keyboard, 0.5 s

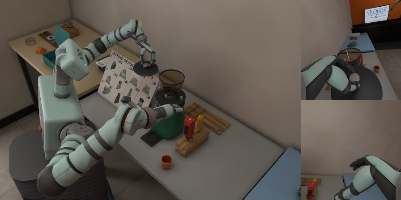R 66 669 696, 23 78 58, 92 -37 13, 75, tips 13 -5 105, 18 83 106, 3 84 106. L -14 812 1213, -18 82 -55, -95 -1 30, 21, tips 12 -21 104, 18 -55 105, 3 -54 106. Base. Camera 1193, 1 66 76, 100 -1 0

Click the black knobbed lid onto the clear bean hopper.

L> d90 r55 s50 q4 x15
